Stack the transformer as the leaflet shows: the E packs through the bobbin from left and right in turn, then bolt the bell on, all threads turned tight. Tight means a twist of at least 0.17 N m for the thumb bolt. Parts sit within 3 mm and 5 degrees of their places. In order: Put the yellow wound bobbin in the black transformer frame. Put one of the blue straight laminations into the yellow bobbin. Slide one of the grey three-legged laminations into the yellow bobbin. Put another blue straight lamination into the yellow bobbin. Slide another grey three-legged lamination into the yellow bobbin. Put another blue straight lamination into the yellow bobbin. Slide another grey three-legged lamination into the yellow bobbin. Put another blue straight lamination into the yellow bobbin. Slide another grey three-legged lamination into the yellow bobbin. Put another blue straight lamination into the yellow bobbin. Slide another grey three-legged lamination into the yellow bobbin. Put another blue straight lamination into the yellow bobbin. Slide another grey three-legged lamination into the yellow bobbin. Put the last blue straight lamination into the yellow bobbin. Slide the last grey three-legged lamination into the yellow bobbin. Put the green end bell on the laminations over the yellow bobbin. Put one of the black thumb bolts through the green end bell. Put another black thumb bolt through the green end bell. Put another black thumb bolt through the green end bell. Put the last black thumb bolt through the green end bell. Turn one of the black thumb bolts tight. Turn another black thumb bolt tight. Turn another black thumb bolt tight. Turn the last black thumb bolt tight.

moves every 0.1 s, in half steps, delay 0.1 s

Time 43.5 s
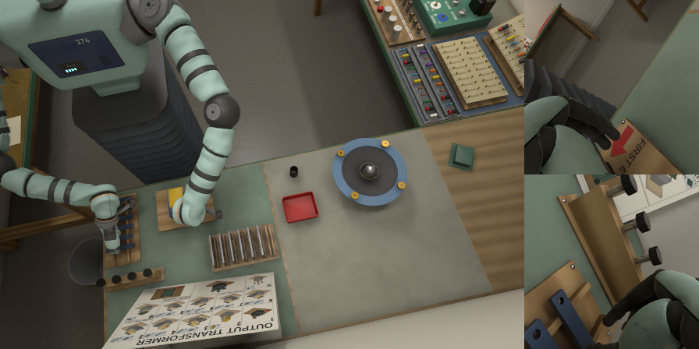C568 R366762293467594491521498402012t513522605i512556605m506536562e307693336 L437757332493600499506500400044t512489605i518433606m504433605e466671361

L472498497
L477496498
L486496500
L494496502500500500500
hold
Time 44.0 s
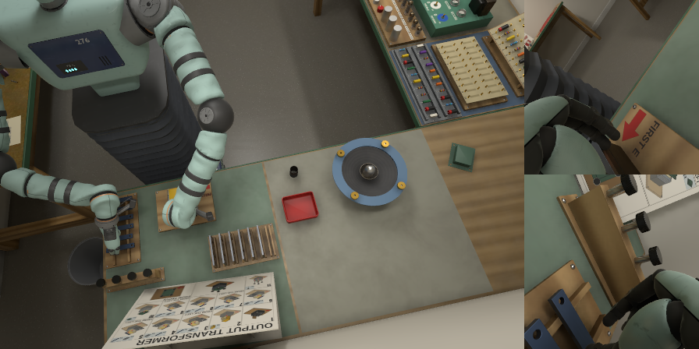C568 R366762293467594491521498402012t513522605i512556605m506536562e307693336 L430757331493600499506500400044t513489605i518433606m504433605e462672359

hold
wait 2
L501498502
hold
hold
R499504503
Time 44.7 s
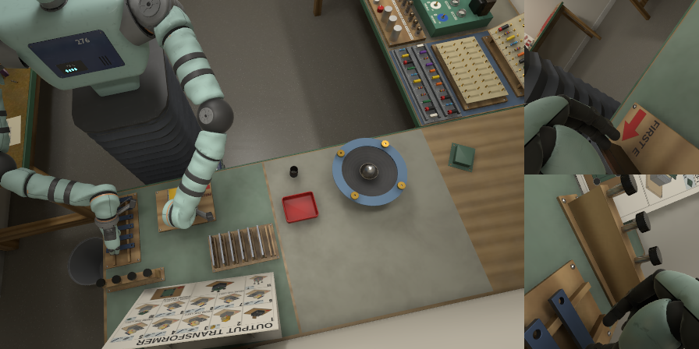C568 R366762293467594491521498402012t513522605i512556605m506536562e307693336 L430757331493600499506500400044t513489605i518433606m504433605e462673359

R498512501 L497498502500502500500
R500520500
R500524500t500503500i501497500 L497496502
R498516501t500505500i501495500
R499506503t500505500 L501496502
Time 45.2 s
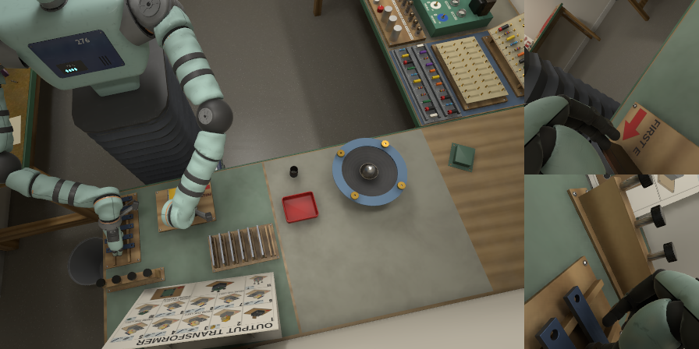C568 R366767293467594491521498402010t513523605i513555605m506536562e309695338 L430757331493600499505500400044t513489605i518433606m504433605e461673359

Rt500505500i500495500 L508492505
Rt500501500i500497500 L515488505499500503500
R498498501t500504499i500496499m500500499 L518486498498496511500
Rt501507498i501493498m500500497 L518486491494490520500t500496500i500503500m500503500
Ri501494498 L519488481491486527500t500490500i500509500m500509500
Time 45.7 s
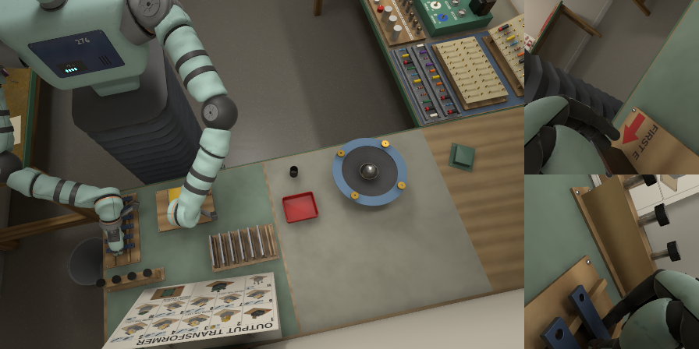C568 R366768293467594491521498402005t513526605i513552606m506536562e309695338 L433756331489599498507499400044t513489605i518433606m504433605e465671360

R499496503t500509498i501493498m500500497 L517490470491484530500t500487500i500512500m500512500
R499492503m500500497 L515490464488484529500t500488500i500512500m500512500
R498486501 L515488464487482527500t500496499i500503499m500502499
R498468501m500500497 L513486465487480527500i500503500m500502500
R499454503 L512488466488478526500t500499500i500502500m500501500
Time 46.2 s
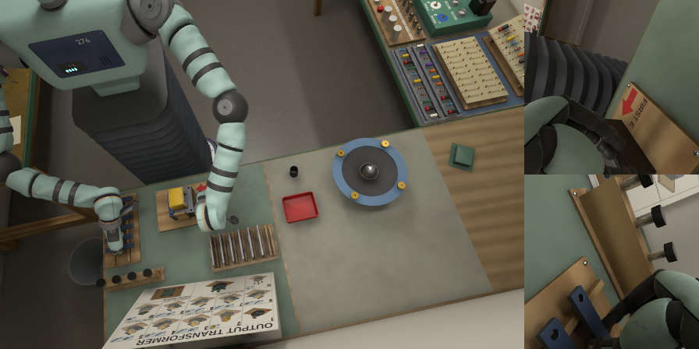C568 R366766293467594491521498402004t512527605i513551605m506537557e309695338 L437753320462591484525493403018t513476604i518445605m504445605e471674365

R501456509500492500500e484478486 L513488465487476525500t500495499i500505499m500503499
R507462515500484500500m500501498 L513490465486474523500t500499500i500502500m500502500
R517468530500476500500 L511490465487474520500t500499500i500501500
R526474545500468500500 L511488465487474520500t500497499i500503499m500501500
R532476553501464502500 L510488467487472517500t500501500i500501500
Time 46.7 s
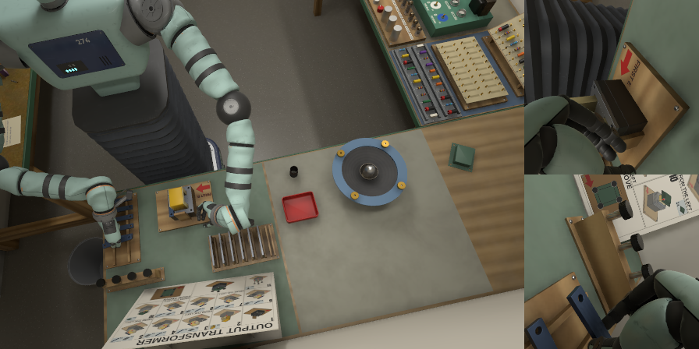C568 R369756298469594485536497407005t512527605i513552605m506538554e304690335 L440750309449578463549491413014t513474604i518449605m504447605e472678368

R535474558501464502500 L510488467487470517500t500497499i500502499m500502499
R536474560500464500500e504486491 L512490466489468516500t500501501i500498501m500501500
R538474559500464500500 L509488466490468514500t500499500i500501500
R538474559501464502500 L509488466490468514500t500496499i500502499m500501500
R536474560503464501500 L509488466491468513500t500500501i500499500m500499500
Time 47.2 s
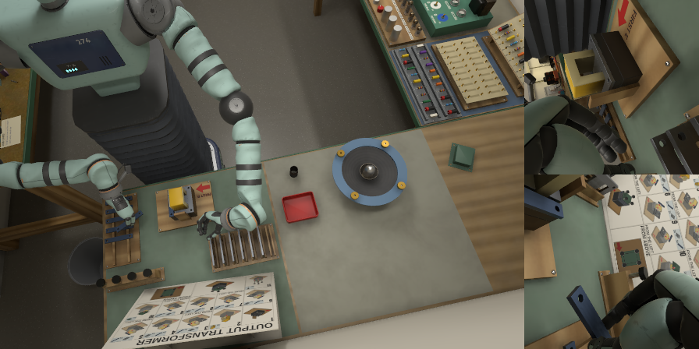C568 R380750313475594475566498425005t512527605i513552605m506538554e304687333 L444747298452565441573492432011t513473604i518450605m504449605e473683371

R535474558502464499500 L505492471492466510500t500501501
R535474558500464500500e517482489 L502494477494466509500i500497501
R536474560501466502500e523480488 L502496485495466508500t500501500
R538474559503466501500 L501500490496464505500
R539476554500464500500 L498504497496464505500
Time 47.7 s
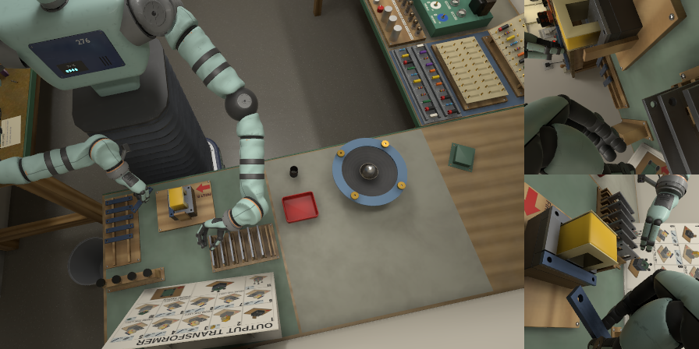C568 R390744328483594469586499449005t512527605i513552605m506538554e308684331 L446746290466558426590497457012t513473605i518449605m504448605e476688377

R543480549500464500500 L497504502499464506500
R551486539502464499500 L493506504500464504500
R558492532502464499500 L495506503501464502500
R562494527500464500500e553474494 L494506502503464501500
R563496524501464502500 L494506502506466501500
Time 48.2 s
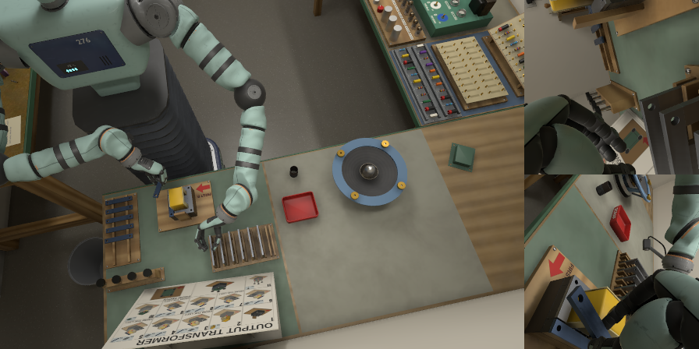C568 R406740340495594465599499485005t512527605i513552605m506538554e318680329 L446749290495557418600500494012t513473604i518448605m504448605e481692388

R562498522503464501500 L494506502507466500500
R561498521502466499500 L493504500506468498500
R548506517502470499500 L496500500504480500500
R535514513500476500500 L497496502503492501500
R519524507499488498500 L498496501
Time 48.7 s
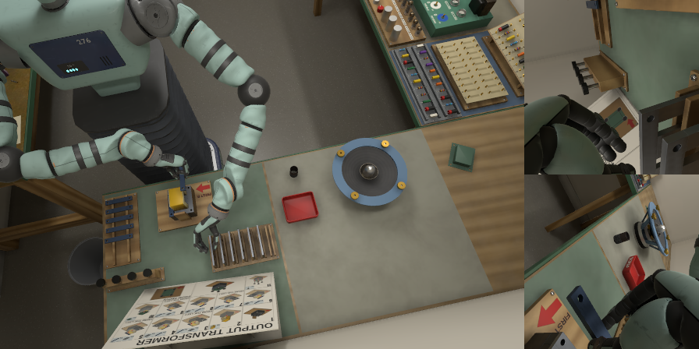C568 R422741345504594466599501514005t512527605i513552605m506538554e333673330 L446751290515561422598500519012t513473604i518448605m504448605e484687387

R505534504
R498536504
R494534502
R496524500500500500500
R497514502
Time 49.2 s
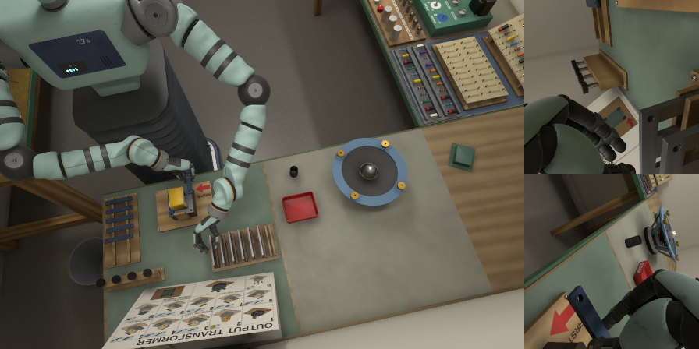C568 R424751346507594466598500520005t512527605i513552605m506538554e335679333 L446751290515562423598500520012t513473604i518448605m504448605e484687387

hold
L497496502
hold
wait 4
L496494500
hold
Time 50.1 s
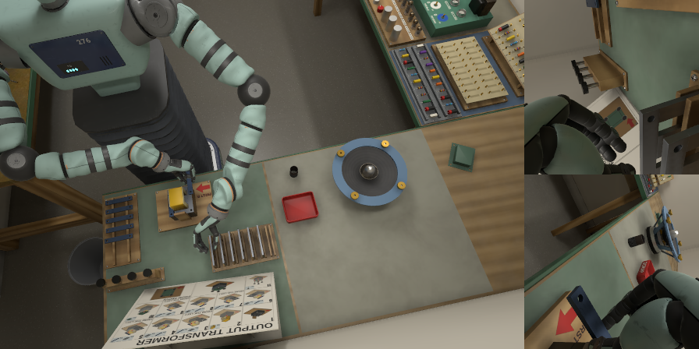C568 R424752346507594466598500520005t512527605i513552605m506538554e335681334 L446751290515562423598500520012t513473604i518448605m504448605e484687387

L497496502
hold
hold
R495500496502498499500t502511496i502489496 L497502502
R494502490503498498500t502514495i502486495m500500499 L498512501
R492504484505498497500 L498522501
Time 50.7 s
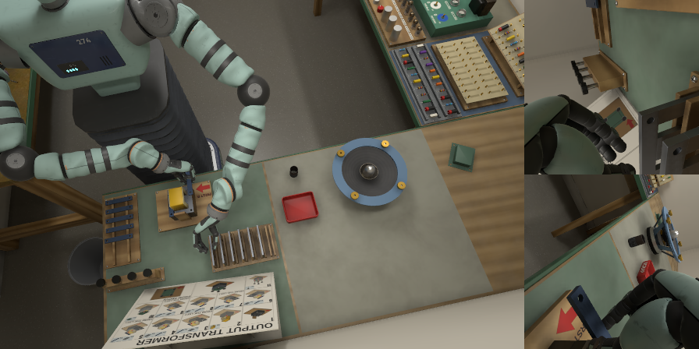C568 R424753345507594467598500520004t513528605i513551605m506538554e335681333 L446752289515562423598500520012t513473604i518448605m504448605e484687386

R490506480507500496500t501511497i502489497 L496526500t500497500i500503500m500502500
R490504485505500497500t500504499i500496499 L497524499t500495500i500505500m500504500
R494500494t500499500i500501500m500500501 L497518502497498499500t500495500i500505500
Rt500498500i500501500 L498508504t500495500i500505500m500504500
Rt500498500i500501500 L498498501500500500500t500500499i500505500m500504500
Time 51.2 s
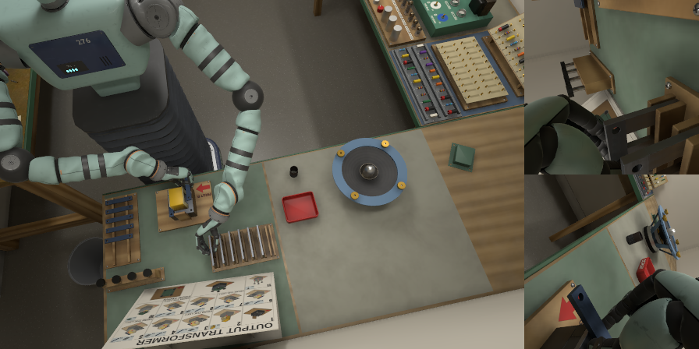C568 R422754342510595471598497521005t513527605i513552606m506538554e332680332 L446758289516561423598500520006t513470605i518452605m504451605e479695388

Rt500497500i500502500 Lt500501500i500502500m500504501
Rt500495500i500504500 Li500500499m500505500
R495498508i500503500 Lt500498500i500503499m500500499
R493496519t501495500 Lt501492498i500506499m500500499
R490496537e496510505 Lt502487495i499509497m500501498
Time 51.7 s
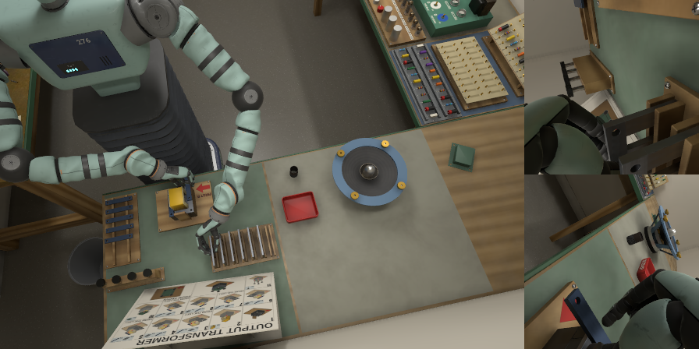C568 R422755343509595471598497521012t512522605i513556606m506538554e332680332 L446758289516561423598501520003t512471605i518455606m504455605e479695388

R488496552t501499500m500500501e495518508 L498494504t502485494i499511495m500504498
R493498556t500501500m500499504e500524512 L498486504
R502500551m500500505e507524515 L498476501
R513502535t500502500m500500502e517514515 L497458499i498511496
R520506516m500500502 L496442500
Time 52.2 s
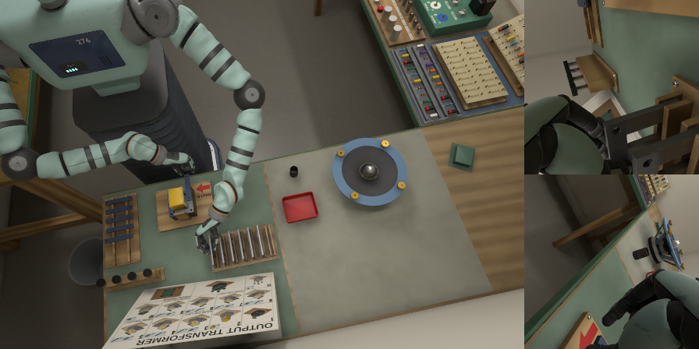C568 R422755356509595471598497521013t513521605i513557606m506537558e332686335 L446755289516561423598501520001t513469604i519456606m504455605e480693388

R515504502m499500502 L497430502
R505498490 L497428502
R502496477m500500502 L498442501
R503496467 L498458501
R504496469 L497476502t500487496i500512495
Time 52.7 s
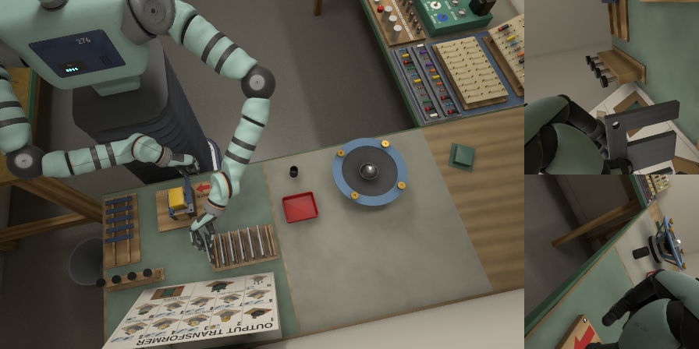C568 R425756353509595471598497521012t513522605i513557606m505537561e335686336 L446740289516561423598500520001t513468604i517455606m504455605e488675384

R503496475m500500501
R501496483
R500496488
hold
hold
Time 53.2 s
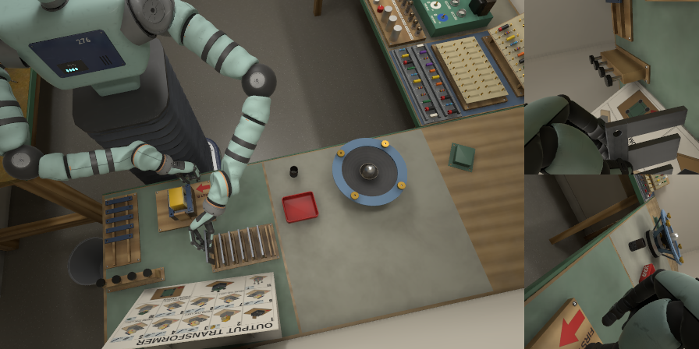C568 R426756347509595471598497521012t513522605i513557606m505537562e336683335 L446738289516561423598501520001t512469605i519457606m503454605e489672383

hold
R499498498m500500501
R500498493 Lt502486495m500504499
hold
Rt499500500
R497496499
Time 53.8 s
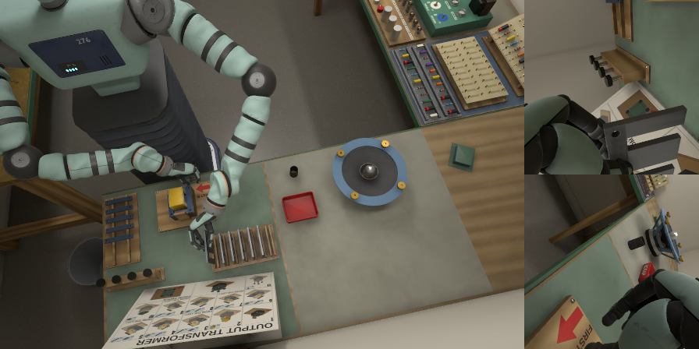C568 R427756346509595471598497521012t514522605i513557606m506537562e336682335 L446738289516561423598501520001t512469605i519457606m503454606e489672383

R497496502
R495496508 L494494502
R491496515 L489494502497500499500
R484494527 L476494503489496498500
R476492537 L461494506480492494500e489484476
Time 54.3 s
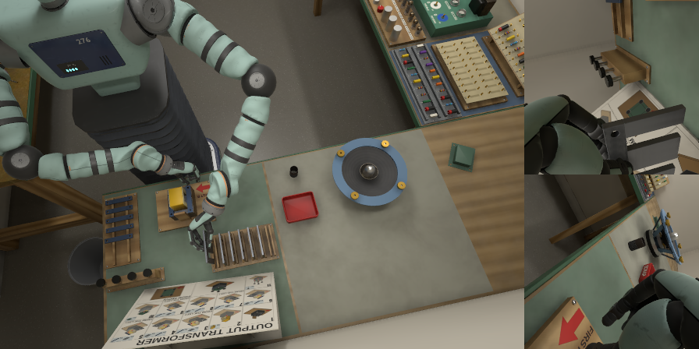C568 R426756347509595471598497521012t513522605i513557606m506537563e335683335 L445738289516561422598501520001t512469605i519457606m503454606e488672383

R459490529 L447492510475486490500e481482462
R441486516 L438492511473482487500e472500463
R422482500 L437494509477478482500
R409480484e418476476 L436492508480476480500
R403482479e412470478 L436494508485476476500t503486495
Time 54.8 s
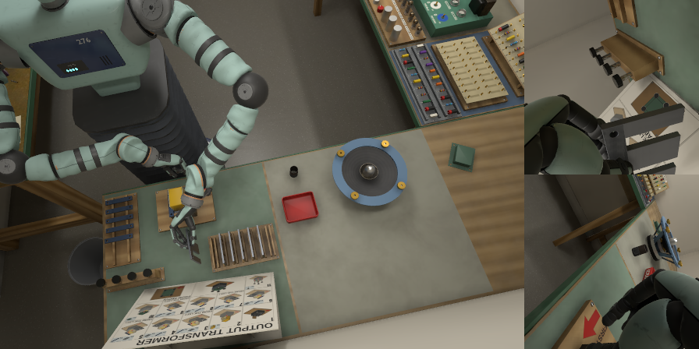C568 R413753352510595471598496521012t513522605i513557606m506537563e323685332 L432737291533540414594497534001t512469605i519457606m503454606e482671374

R401482475e407468484 L438492506489476476500
R401482471e405462489 L436492508496474474500
R405484466 L436492508501474471500
R412486454 L440492510505476471500
R420490442 L442494513508478471500
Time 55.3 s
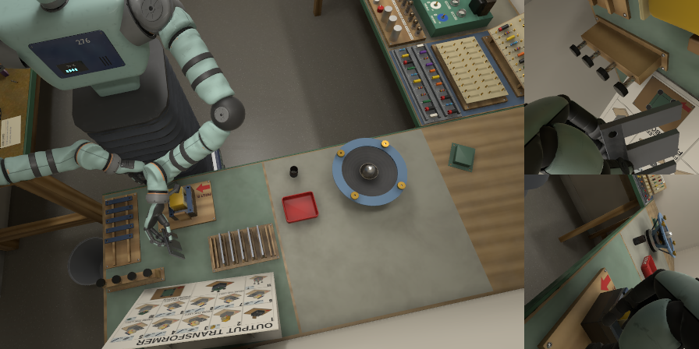C568 R386748344510595471598496521012t513522605i513557606m506537563e297676329 L416735292560523423580478556001t513469605i519457606m503454606e466682365

R426494433 L446498520511482472500
R429494426 L452504526512482471500e427532490
R433494424 L459510533515484471500
R433496424 L463512538518486472500
R433496424 L466514543521488473500
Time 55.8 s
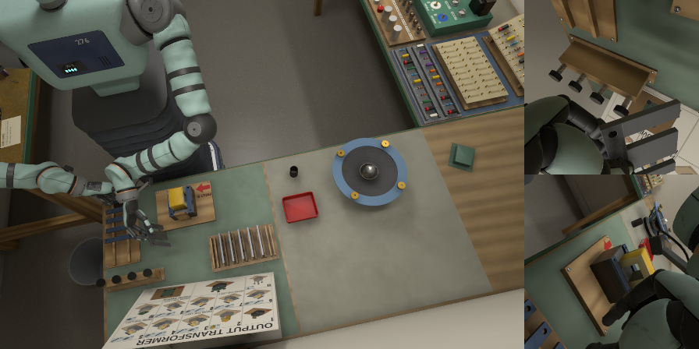C568 R365747325510595471598496521012t513522605i513557606m506537563e281660330 L402736299577511437560452564001t513469605i519457606m503455606e446693362

R436494429 L465516546522490472500
R446494442 L467516545523492473500
R460494456 L467516545524494475500i497512495
R478496476 L470516545526496474500
R493498493 L473516543526498474500e450516515
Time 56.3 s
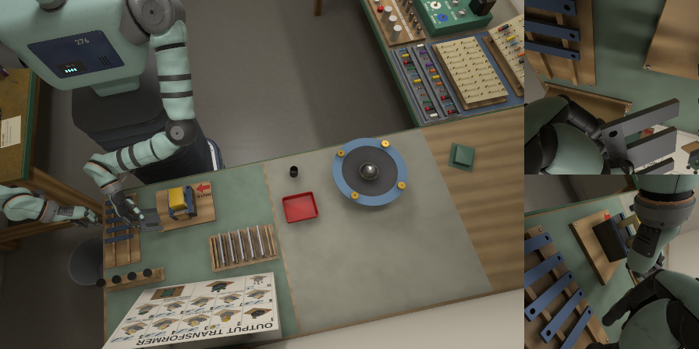C568 R348746307510595471598496521012t513522605i513557606m506537563e279648330 L392741311584502446538425555001t513469605i518456606m503455605e430702367

R500498500 L481516538524500475500e459506510
L491518534525500477500t500486495i503512495m500500499e466498503
L499518529528502477500t499487495m500502498e477498501
L508518523528504477500
L511518521529504479500
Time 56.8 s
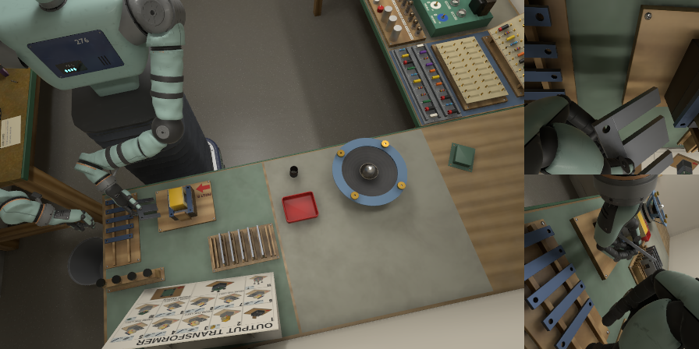C568 R347746306510595471598496521012t513522605i513557606m506537563e280647330 L388747320583495445517407533000t514468604i517455606m503456604e420704370

L513516520529506479500
L515516519529508479500
L514514517528508480500
L511510514524508482500
L508504509521508484500t498487495i499513495
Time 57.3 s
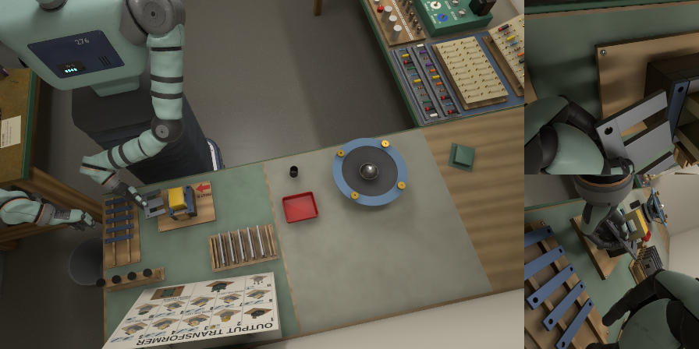C568 R347746306510595471598496521012t513522605i513557606m506537563e280647330 L390752324579495439499400508000t514469604i518455606m503456604e418707372

L503500505513504491500
hold
hold
hold
hold
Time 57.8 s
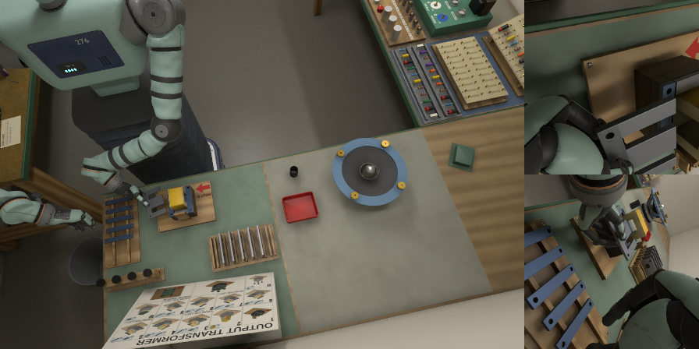C568 R347746306510595471598496521012t513522605i513557606m506537563e280647330 L391754326576496435490401495001t513469604i520457606m503455604e418707373

R502496503 L504496502
R505496504 L507496503
hold
hold
hold
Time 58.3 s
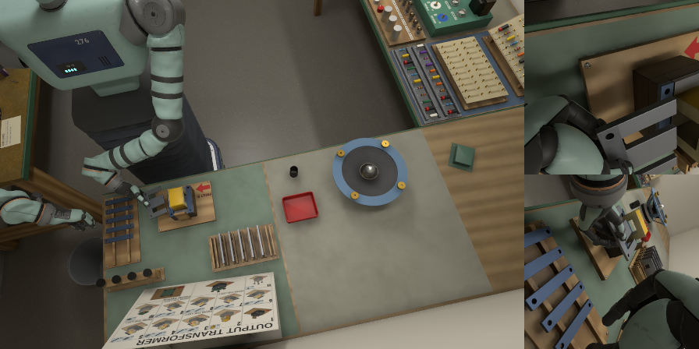C568 R348746306510595471598496521012t513522605i513557606m506537563e280647330 L392754326576496435490401495001t513469605i520457606m503455604e419707373

L508500505496506505500
L513506506491514513500
L521508508491518515500t500486495i497512494
L527508509491518515500
L526506507493512512500
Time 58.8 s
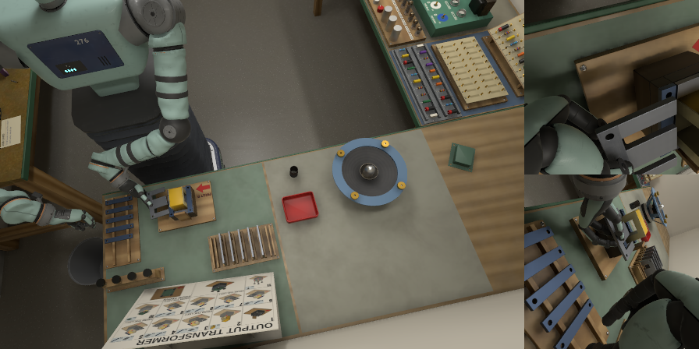C568 R348746306510595471598496521012t513522605i513557606m506537563e280647330 L394755326570498428498400501001t513470605i520458605m503455604e427707371

L523500507499506506500
L523498507
L522500505t503485495m501505498e518492495
L520500506
L518498505
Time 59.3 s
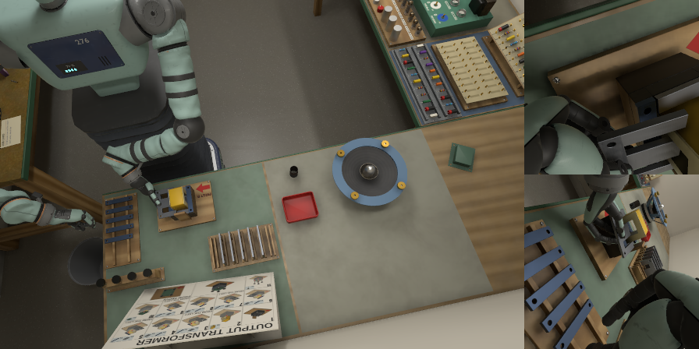C568 R348746306510595471598496521012t513522605i513557606m506537563e280647330 L400757327565500424504400503000t511470605i522460604m503455605e436705370

L510498505
Lt504484495m500504498
hold
hold
L501498502t502492498i496506498m500502499
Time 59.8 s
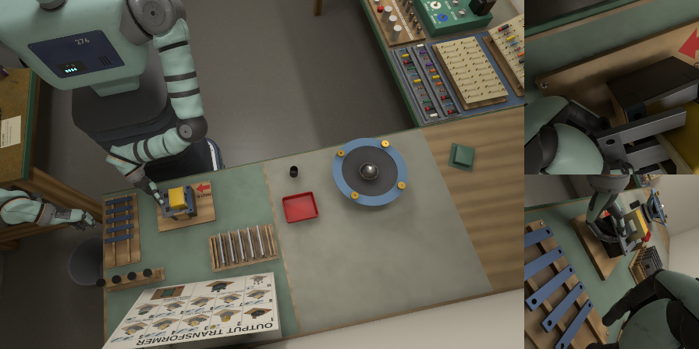C568 R348746306510595471598496521012t513522605i513557606m506537563e280647330 L403757328565500424503400503001t512470605i522460604m504455605e438705370

Lt499500500i500501500m501500500
Lt499501500i500500499m500499500
Lt499502500i501500499m500498500
Lt499502499i500499499m500497500
Lt500502499i500498499m500496500
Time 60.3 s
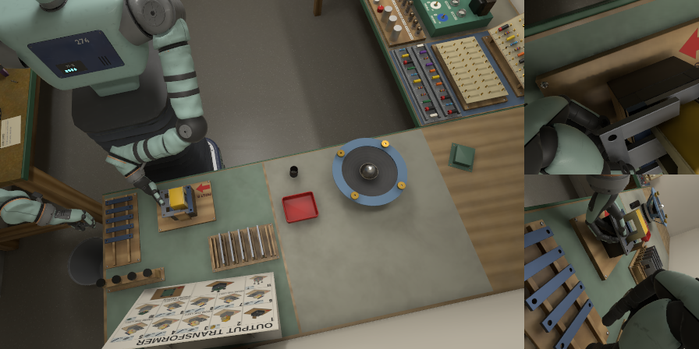C568 R348746306510595471598496521012t513522605i513557606m506537563e280647330 L403757328565500424503400503004t512473605i523457605m504454605e438705370

L497496502t500506499i499488500m500492500
L490496499t501504500i496485500
L477496498i494488500m499495501
L469498496i497496501m499497501
L469498496502500503500t500506500i498495501m500493501
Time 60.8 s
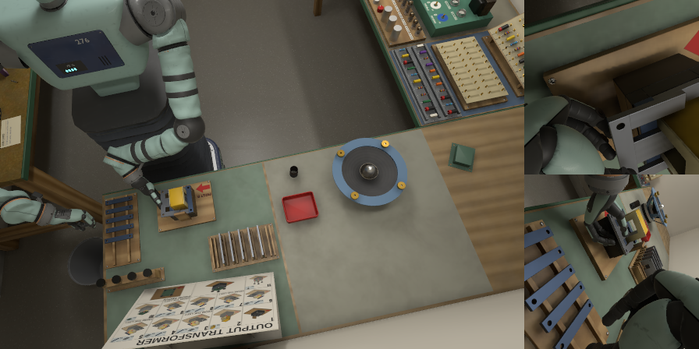C568 R348746306510595471598496521012t513522605i513557606m506537563e280647330 L401757327566500424503400503019t512477604i521445605m504446605e435705370

L475494497509502506500t500511500i499491501m500488500
L485492498518506510500i499491500m500489500
L493492497526510514500t500507500
L496492498531510518500
R503496501500502500500 L496492498531510518500
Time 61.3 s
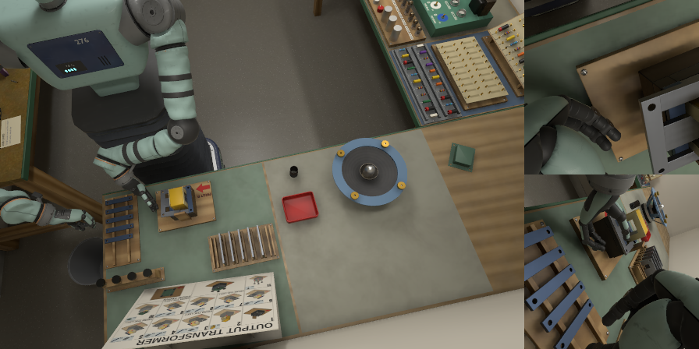C568 R348746306510595471598496521012t513522605i513557606m506537563e280647330 L393757326562515423510401490042t512488605i518433606m503433605e433702367

R504498502500510500500 L495492496530510517500
R508502502500518500500 L494492494530508517500
R516504499500528500500 L494492494530508517500
R524508497498534501500 L495492496532510517500
R528510496498536501500 L497492495532510517500
